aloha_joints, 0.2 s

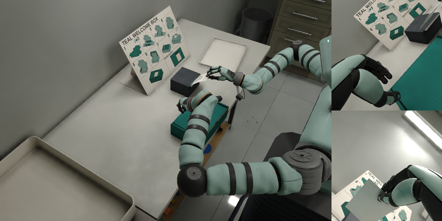R joints 60 63 -70 126 -11 -78 125, 554 -136 1015, 84 18 -52, 50 11 86, 0, tips 13 37 104, 17 46 105, 3 45 106. L joints 79 60 -60 116 80 -82 91, 523 99 1000, 2 -15 -99, -97 22 -6, 27, tips 13 -20 104, 18 -59 105, 3 -59 105. Torso joints 230. Base. Camera 151 791 1860, 39 -56 -73, -82 -57 0
[1.371, 1.044, -1.050, 2.032, 1.402, -1.423, 1.585, 0.33, 0.013, -0.020, 0.104, 0.018, -0.059, 0.105, 0.003, -0.059, 0.105, 1.048, 1.102, -1.230, 2.205, -0.189, -1.356, 2.174, 0.00, 0.013, 0.037, 0.104, 0.017, 0.046, 0.105, 0.003, 0.045, 0.106, 0.230, 0.000, 0.000, 0.000]

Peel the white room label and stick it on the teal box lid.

[1.370, 1.043, -1.051, 2.030, 1.400, -1.421, 1.583, 0.33, 0.013, -0.020, 0.104, 0.018, -0.059, 0.105, 0.003, -0.058, 0.105, 0.991, 1.007, -1.239, 2.325, -0.179, -1.593, 2.143, 0.00, 0.014, 0.046, 0.100, 0.017, 0.038, 0.102, 0.004, 0.039, 0.103, 0.230, 0.000, 0.000, 0.000]
